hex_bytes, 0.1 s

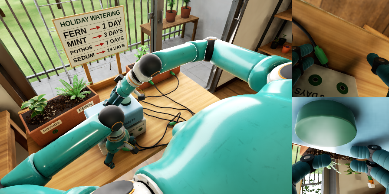R -155 446 447, -69 72 8, -14 -2 -99, 26, tips 0 -22 129, 12 21 130, -12 21 130. L -108 583 289, -2 100 4, -59 2 -81, 85, tips 0 51 146, 12 -50 146, -12 -51 146. Base. Camera 616, -2 70 72, 100 2 0

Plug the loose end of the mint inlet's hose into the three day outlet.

800800800800800800C358008008008008008008008008007FF801827800800800540800800800800800800800800800800800800
